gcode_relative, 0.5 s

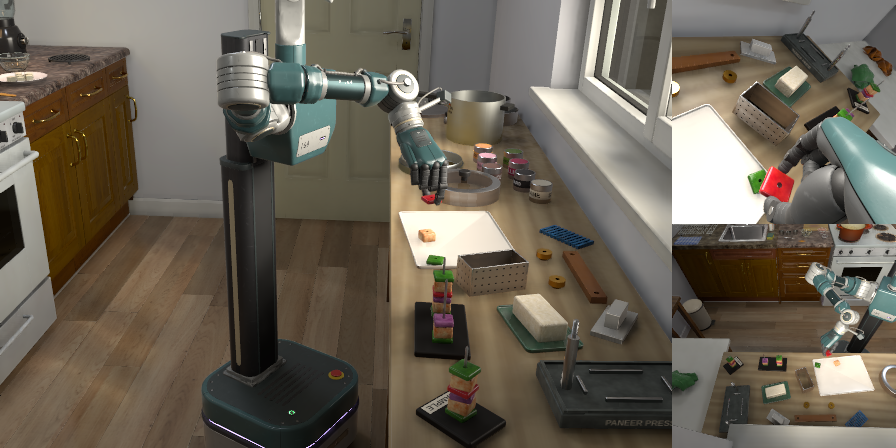R 539 -173 995, 5 9 -99, 85 -53 -1, 15, tips 15 26 124, 15 67 125, 7 45 63, -10 43 55, -22 42 51. Base. Camera 1142 -1424 1500, -51 77 -38, 83 56 1

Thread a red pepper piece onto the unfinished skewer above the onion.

G91 G1 X67.2 Y-113.4 Z13.7 A-0.1 B0.2 C-11.4 S0.4
